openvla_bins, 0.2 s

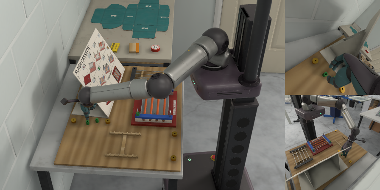R -268 95 1909, 2 77 63, -17 -62 76, 24, tips 15 27 124, 24 66 125, 6 66 126, -10 41 66, -21 39 59. Base. Camera 1345, -1 -78 -63

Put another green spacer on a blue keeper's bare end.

129 139 136 127 128 128 65 128 128 128 128 128 128 128 128 128 128 128 128 128 128 128 128 128 128
